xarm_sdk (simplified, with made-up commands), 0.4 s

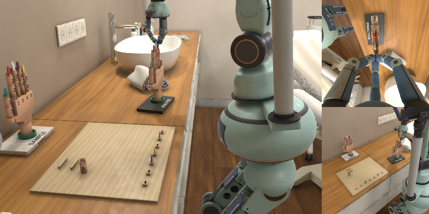R 316 -167 271, 0 -3 -100, 72 -69 2, 0, tips 0 -8 147, 7 5 147, -6 3 146. Base. Camera 150 1108 482, 12 -93 -36, -99 -12 -1
arm.set_servo_cartesian([315.5, -167.4, 270.8, 178.7, 1.2, 46.0])
arm.set_gripper_position(0)
arm.move_thumb(0.0, -8.4, 146.9)
arm.move_index(7.0, 5.0, 147.0)
arm.move_middle(-5.7, 2.9, 145.9)
base.move(0.0, 0.0, 0.0)

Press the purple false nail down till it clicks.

arm.set_servo_cartesian([315.6, -167.5, 264.8, 178.7, 1.2, 46.1])
arm.set_gripper_position(1)
arm.move_thumb(0.0, -1.5, 143.7)
arm.move_index(-0.2, -2.7, 142.0)
arm.move_middle(-3.4, 1.8, 144.7)
base.move(0.1, 0.0, 0.0)
